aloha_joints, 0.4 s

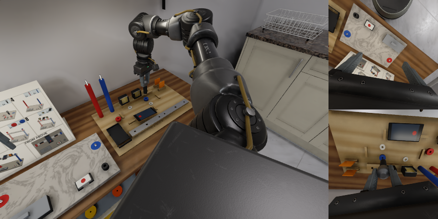R joints 111 66 -120 73 -78 11 102, 495 -620 140, 7 1 -100, 10 100 2, 30. L joints 117 -4 -101 76 -85 29 169, 527 -8 285, 0 0 -100, 0 100 0, 110. Torso joints 676. Base. Head -62 45. Camera 88 -73 614, 33 -62 -71, -88 -47 0
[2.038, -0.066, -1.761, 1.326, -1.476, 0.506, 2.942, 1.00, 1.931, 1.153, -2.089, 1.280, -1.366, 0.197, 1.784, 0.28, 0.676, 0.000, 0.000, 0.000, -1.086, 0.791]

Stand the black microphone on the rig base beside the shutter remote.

[2.039, -0.066, -1.761, 1.326, -1.476, 0.506, 2.942, 1.00, 2.010, 1.155, -2.109, 1.690, -1.361, 0.146, 2.000, 0.22, 0.676, 0.000, 0.000, 0.000, -1.085, 0.791]
